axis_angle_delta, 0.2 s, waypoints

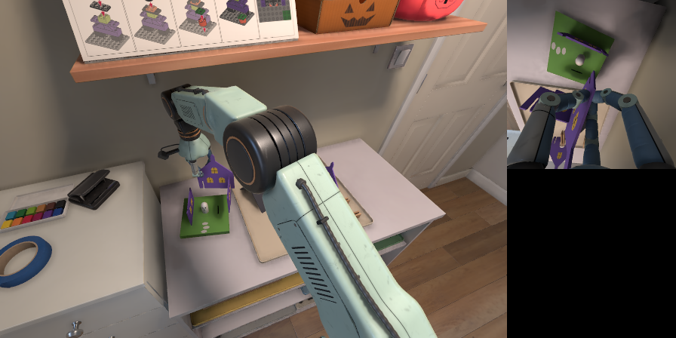R 600 167 181, 0 -4 -100, 94 -35 1, 0, tips 0 -10 143, 5 4 142, -5 4 142. Base. Camera 50 183 709, 67 -24 -70, -34 -94 0

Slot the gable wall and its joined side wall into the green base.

position: 1.3 3.7 -0.4; rotation: 0.00 0.00 1.00 5.5; gripper: 1.6; thumb: 0.0 1.9 -1.2; index: -2.3 -1.3 -1.9; middle: 2.3 -1.3 -1.9
base: 0.0 0.0 0.0
